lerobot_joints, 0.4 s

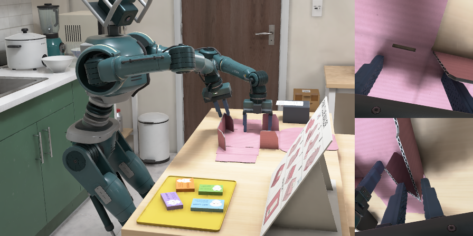R joints 100 9 -106 97 -97 59 1, 448 85 79, 25 26 -93, -97 2 -26, 22. L joints 84 12 -96 55 -90 81 -46, 584 86 15, 0 -1 -100, 100 2 0, 86. Torso joints 347. Base. Camera 700 -1853 609, -22 94 -27, 98 22 -2
{"right_j1.pos": 99.9, "right_j2.pos": 8.6, "right_j3.pos": -106.2, "right_j4.pos": 96.6, "right_j5.pos": -97.0, "right_j6.pos": 58.9, "right_j7.pos": 0.7, "right_grip.pos": 20, "left_j1.pos": 84.1, "left_j2.pos": 12.2, "left_j3.pos": -95.8, "left_j4.pos": 54.7, "left_j5.pos": -90.3, "left_j6.pos": 80.7, "left_j7.pos": -46.3, "left_grip.pos": 78, "t1.pos": 346.9, "forward.pos": 0.0, "left.pos": 0.0, "turn_left.pos": 0.0}

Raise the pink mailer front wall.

{"right_j1.pos": 90.2, "right_j2.pos": 21.1, "right_j3.pos": -102.4, "right_j4.pos": 93.6, "right_j5.pos": -82.4, "right_j6.pos": 54.3, "right_j7.pos": -21.3, "right_grip.pos": 18, "left_j1.pos": 83.1, "left_j2.pos": 12.3, "left_j3.pos": -96.4, "left_j4.pos": 54.9, "left_j5.pos": -91.0, "left_j6.pos": 79.4, "left_j7.pos": -46.1, "left_grip.pos": 78, "t1.pos": 345.9, "forward.pos": -0.1, "left.pos": 0.1, "turn_left.pos": 0.0}
